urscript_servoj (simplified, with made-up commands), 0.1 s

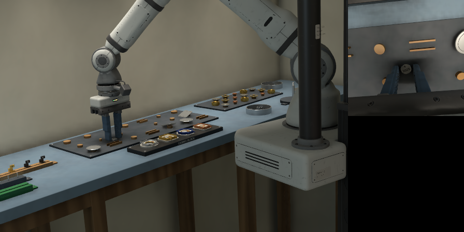R joints -47 40 97 0 43 36, 449 414 15, 0 0 -100, -18 98 0, 26. Torso joints 486. Camera -1034 1130 454, 82 -52 -23, -54 -84 -6
servoj([-0.8172, 0.7000, 1.6855, -0.0011, 0.7558, 0.6360])
rq_move(195)
set_torso([0.486])

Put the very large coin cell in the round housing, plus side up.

servoj([-0.8173, 0.7042, 1.6870, -0.0010, 0.7502, 0.6360])
